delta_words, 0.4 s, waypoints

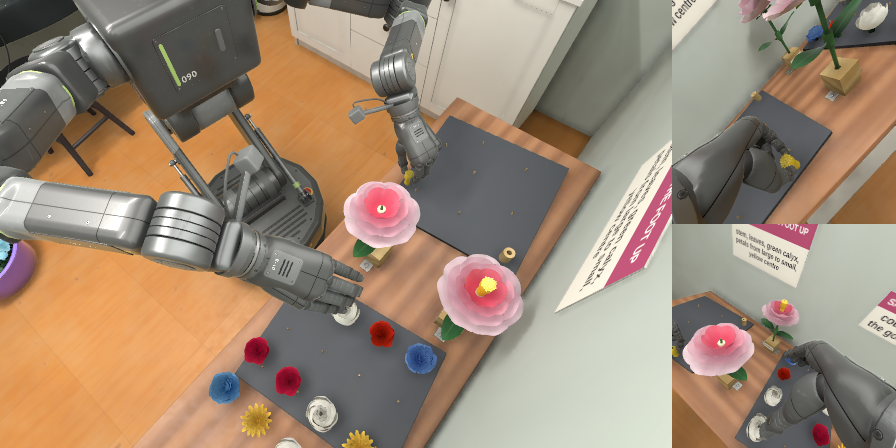R -46 523 199, 15 94 31, 90 0 -43, 96, tips 15 -12 123, 21 106 124, 4 106 125, -13 107 122, -28 104 102. L 134 701 482, 0 100 0, -57 0 82, 6, tips 15 -32 124, 16 -61 125, 6 -44 69, -10 -40 61, -21 -40 55. Base. Camera 747, -4 89 46, 100 5 0

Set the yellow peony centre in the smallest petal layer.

R right 0 tipaway 0 L right 1 up 8 close 6t502488496i502511496m500500496r500499496l500500497 B500500500
